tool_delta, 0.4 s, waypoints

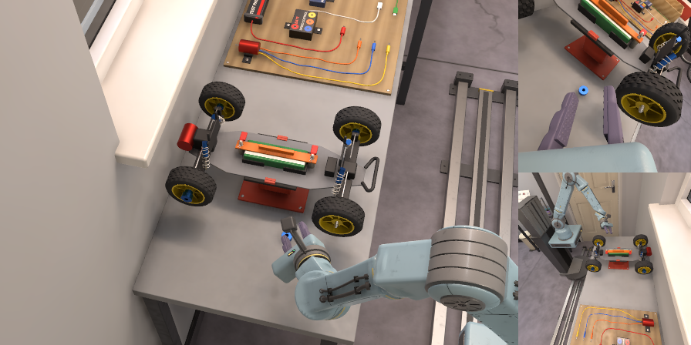R 66 1136 618, -16 40 90, 75 -54 37, 35. Base. Camera 1301, -1 83 55, 100 2 0

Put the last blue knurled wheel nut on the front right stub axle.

R499491505510475560500 B500500500
